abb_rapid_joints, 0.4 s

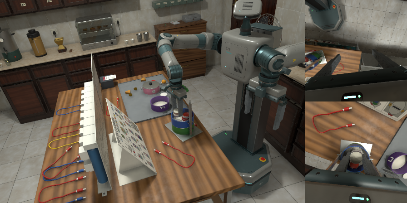R joints 105 5 -106 79 -72 79 70, 632 62 146, 0 0 -100, 1 -100 0, 47. L joints -19 123 22 100 121 -85 21, 506 502 305, 0 0 -100, 0 100 0, 128. Torso joints 688. Base. Camera 1219 963 915, -37 -76 -53, -86 49 -11
T_ROB_R: MoveAbsJ [105.0,4.6,-106.0,78.9,-72.3,79.0,70.1], vmax, fine, tool0;
T_ROB_R: g_MoveTo 46.8;
T_ROB_L: MoveAbsJ [-18.5,123.0,21.9,100.5,120.6,-84.6,20.7], vmax, fine, tool0;
T_ROB_L: g_MoveTo 128.0;
Set_torso [688.1];
Set_base [0.0,0.0,0.0];

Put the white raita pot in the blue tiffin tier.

T_ROB_R: MoveAbsJ [102.1,4.2,-107.6,79.2,-74.7,76.4,70.9], vmax, fine, tool0;
T_ROB_R: g_MoveTo 36.9;
Set_base [0.1,-0.2,0.0];
